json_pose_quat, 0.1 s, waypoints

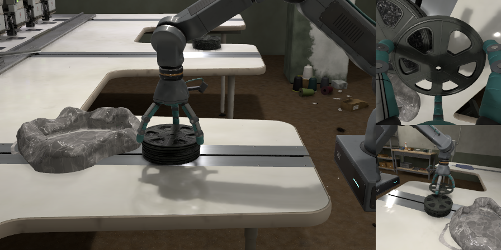R 641 26 98, 0 0 -100, 5 100 0, 142, tips 0 -87 143, 75 44 143, -76 44 143. Camera 551 1206 552, 4 -94 -34, -100 -4 -1
{"arm": {"position": [0.641, 0.026, 0.098], "rotation": [0.001, 0.027, 1.000, 0.002], "gripper": 0.142, "thumb": [0.000, -0.087, 0.143], "index": [0.075, 0.044, 0.143], "middle": [-0.076, 0.044, 0.143]}}

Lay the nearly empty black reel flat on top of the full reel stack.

{"arm": {"position": [0.647, -0.020, 0.096], "rotation": [0.002, 0.011, 1.000, -0.002], "thumb": [0.000, -0.072, 0.148], "index": [0.053, 0.031, 0.151], "middle": [-0.053, 0.031, 0.150]}}
